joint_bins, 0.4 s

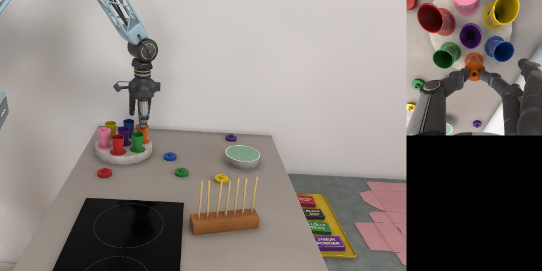R joints -28 35 -3 111 6 33 -68, 612 283 120, 0 3 -100, 1 100 3, 16, tips 0 -21 176, 30 95 176, 0 18 177, -30 95 176. Torso joints 662. Camera 452 -1009 687, 27 86 -43, 96 -27 7

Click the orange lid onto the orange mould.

128 128 128 128 128 128 128 41 128 124 128 128 132 126 128 132 128 128 133 126 128
